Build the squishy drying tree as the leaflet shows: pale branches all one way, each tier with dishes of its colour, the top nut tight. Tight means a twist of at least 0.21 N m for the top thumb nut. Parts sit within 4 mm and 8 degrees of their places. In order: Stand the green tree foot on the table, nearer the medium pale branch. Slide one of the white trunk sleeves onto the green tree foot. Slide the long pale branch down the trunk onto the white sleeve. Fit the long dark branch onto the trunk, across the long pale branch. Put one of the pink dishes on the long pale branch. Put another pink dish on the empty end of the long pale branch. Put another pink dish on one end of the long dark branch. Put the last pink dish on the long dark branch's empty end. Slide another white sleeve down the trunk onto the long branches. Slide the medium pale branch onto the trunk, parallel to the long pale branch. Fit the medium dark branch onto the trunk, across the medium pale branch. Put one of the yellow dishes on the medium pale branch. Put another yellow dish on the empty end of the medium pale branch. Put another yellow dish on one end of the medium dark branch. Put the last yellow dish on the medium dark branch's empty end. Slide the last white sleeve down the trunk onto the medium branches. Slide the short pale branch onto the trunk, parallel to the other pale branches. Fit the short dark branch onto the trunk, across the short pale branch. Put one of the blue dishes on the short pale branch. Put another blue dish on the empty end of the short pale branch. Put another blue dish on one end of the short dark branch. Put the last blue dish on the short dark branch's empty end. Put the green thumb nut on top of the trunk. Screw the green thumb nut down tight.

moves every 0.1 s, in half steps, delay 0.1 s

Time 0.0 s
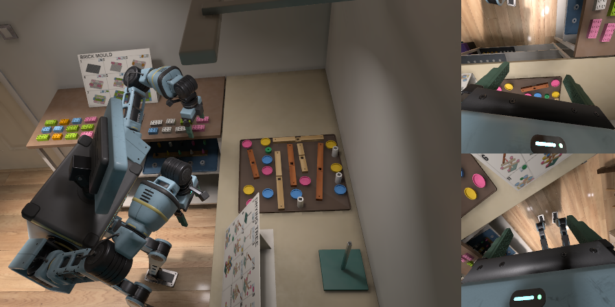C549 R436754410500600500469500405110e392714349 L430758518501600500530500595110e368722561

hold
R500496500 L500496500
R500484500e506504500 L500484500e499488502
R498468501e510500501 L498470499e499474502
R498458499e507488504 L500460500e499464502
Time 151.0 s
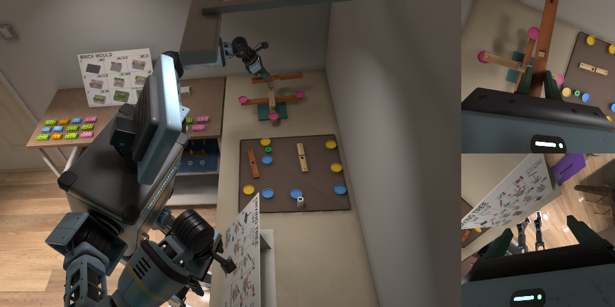C549 R461721342500600500461500408110e404690297 L510755589554584505509500400025e407711564

L482506507500506500500
hold
L498502500500502500500
hold
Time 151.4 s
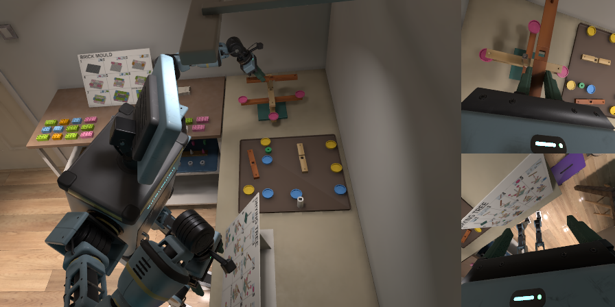C549 R461721342500600500461500408110e404690297 L506756591554584502503500400025e403714564

hold
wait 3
L498498508
L498498520
L498496530
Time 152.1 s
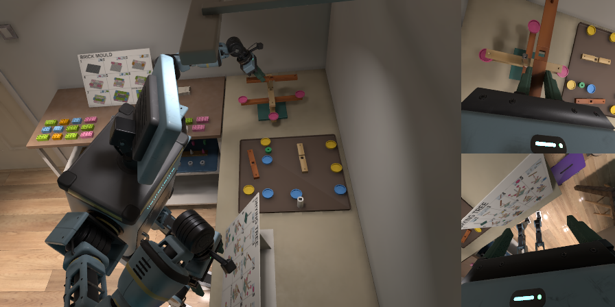C549 R461721342500600500461500408110e404690297 L505756592554584501502500400025e403714564

L497498536
L496504530
L496510520500498500500
L498512510
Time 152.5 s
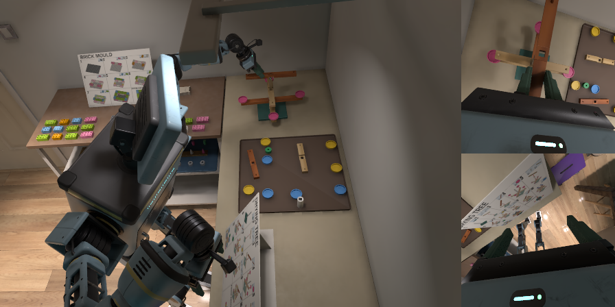C549 R461721342500600500461500408110e404690297 L505756598554584501502500400025e405714565

L500514502
L500518500
L500518500
L500516500
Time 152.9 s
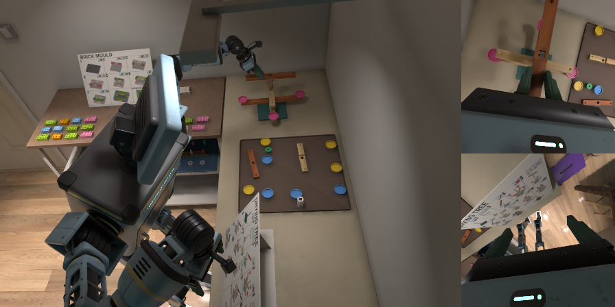C549 R461721342500600500461500408110e404690297 L505760599554584502503500400025e405715565

L500518498
L500518498
L500516500
hold
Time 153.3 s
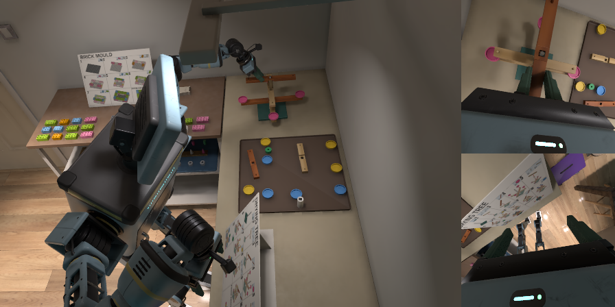C549 R461721342500600500461500408110e404690297 L504763599555584502503500400025e405716565

L502504498
L502500498
hold
L502502498
L502514498e500512500
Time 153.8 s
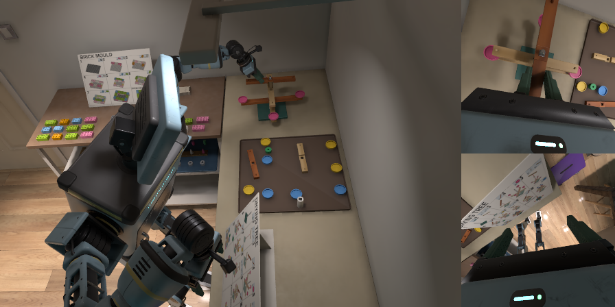C549 R461721342500600500461500408110e404690297 L504765599554584502503500400025e405716565

L502530498
L502546498
L500552498
L500548498
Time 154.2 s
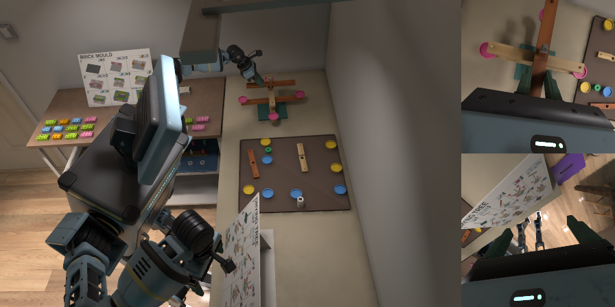C549 R461721342500600500461500408110e404690297 L504772600554584502504500400025e405719565

L500534498
L500524498498502500500
L500518498
L500516498
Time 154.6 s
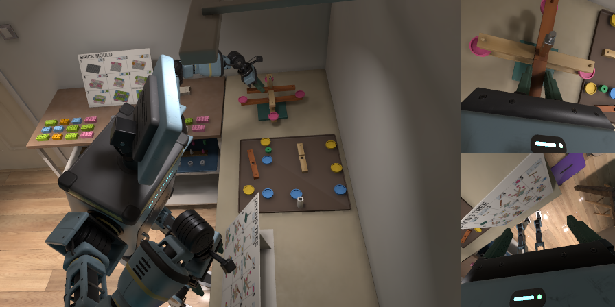C549 R461721342500600500461500408110e404690297 L504780600554584502503500400025e406721565

L500512498
hold
hold
L502502500500500500500
hold
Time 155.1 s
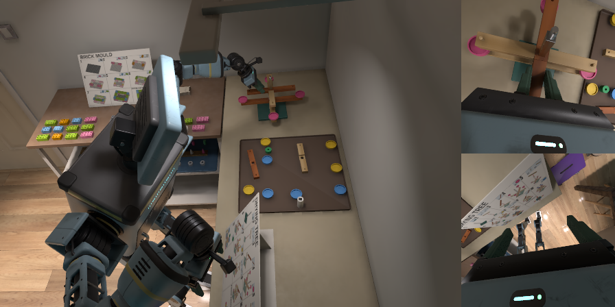C549 R461721342500600500461500408110e404690297 L504780600556583502503500400025e406722565

hold
hold
L500500500
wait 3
L502500500500500500515
L500504500
L498508500500500502500
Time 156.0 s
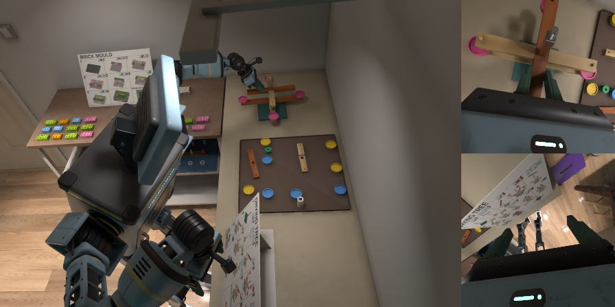C549 R461721342500600500461500408110e404690297 L505780600556583502503500400033e406721565

L498506500499500504500
hold
L500500500
hold
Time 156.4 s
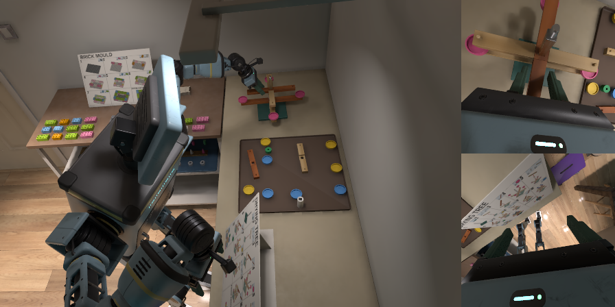C549 R461721342500600500461500408110e404690297 L504782599554584501503500400040e407721565

hold
L492488500
L484476499
L480466496500496500500
L484460491500492500500
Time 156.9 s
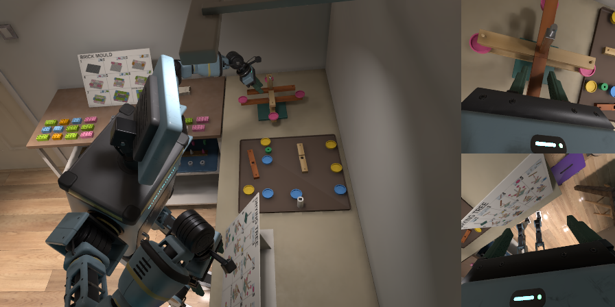C549 R461721342500600500461500408110e404690297 L502778599554584502503500400040e405720565

L496466481500482502500
L512474472500472502500e497462495
L528480461502466502500e515462499
L538484455502462502521e529460500
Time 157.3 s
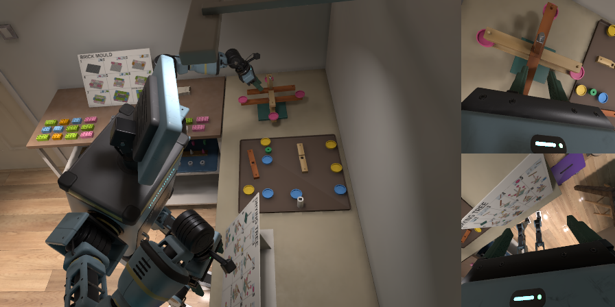C549 R461721342500600500461500408110e404690297 L502771595552585510519500402040e402713564

L544488446500460502500
L545490440500460502500
L546488432500460502500
L546492424500460502500
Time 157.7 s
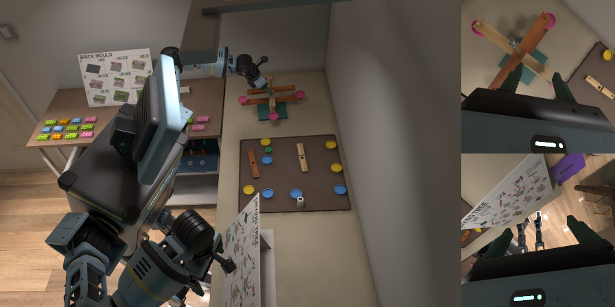C549 R461721342500600500461500408110e404690297 L512768582545586524547500412061e410705564

L538502414500460500500
L525514407500460500500
L504532409498462500500e562524498
L485550413500462500500e553530499
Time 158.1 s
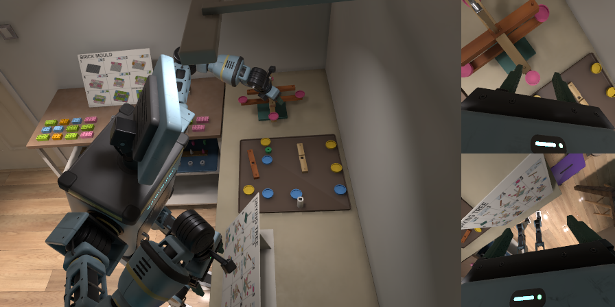C549 R461721342500600500461500408110e404690297 L519770563536586535570500429061e425706564

L468566424500460500500
L458574434500460500500
L454576446500464500500
L456572454500468500500
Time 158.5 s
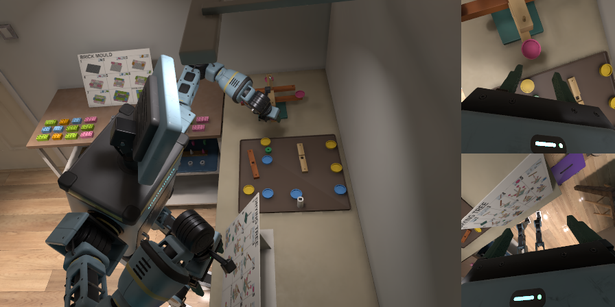C549 R461721342500600500461500408110e404690297 L512785547524587544588500452061e436712563

L462562466500474500500
L468550475500478500500
L478534485500484500500
L487520491500492500500
